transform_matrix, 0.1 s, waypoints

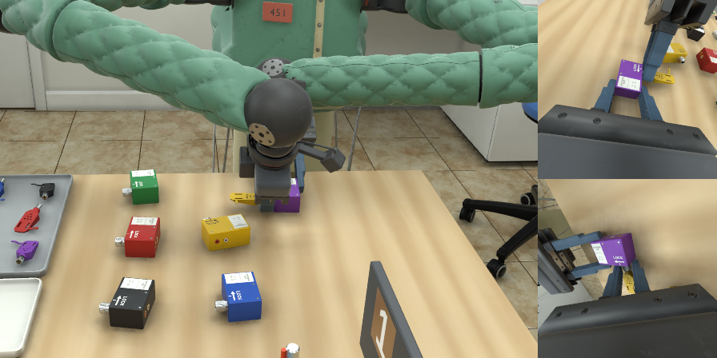R 745 -76 823, -49 -3 -87, 87 3 -49, 18. L 695 -47 820, 86 5 -50, 6 -100 0, 40. Camera 1658 -117 1337, -88 4 -47, 2 100 4
right matrix: -0.039 0.870 -0.492 0.745 0.999 0.031 -0.025 -0.076 -0.007 -0.492 -0.870 0.823; gripper: 0.018
left matrix: 0.501 0.055 0.864 0.695 0.026 -0.998 0.049 -0.047 0.865 -0.002 -0.501 0.820; gripper: 0.040

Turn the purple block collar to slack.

right matrix: -0.037 0.999 0.010 0.740 0.999 0.037 -0.006 -0.078 -0.007 0.009 -1.000 0.824
left matrix: 0.500 0.054 0.864 0.695 0.025 -0.999 0.048 -0.047 0.866 -0.002 -0.500 0.821; gripper: 0.030
